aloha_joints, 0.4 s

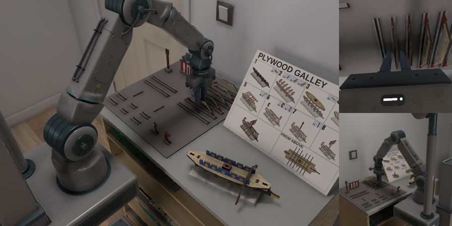R joints -4 37 -5 101 4 43 89, 583 0 59, 0 0 -100, 100 -5 0, 20. Torso joints 528. Base. Camera -158 -674 840, 50 58 -65, 73 -68 -5
[-0.063, 0.637, -0.086, 1.754, 0.074, 0.750, 1.557, 0.18, 0.528, 0.000, 0.000, 0.000]

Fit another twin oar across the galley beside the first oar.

[-0.062, 0.635, -0.086, 1.755, 0.074, 0.752, 1.555, 0.00, 0.528, 0.000, 0.000, 0.000]
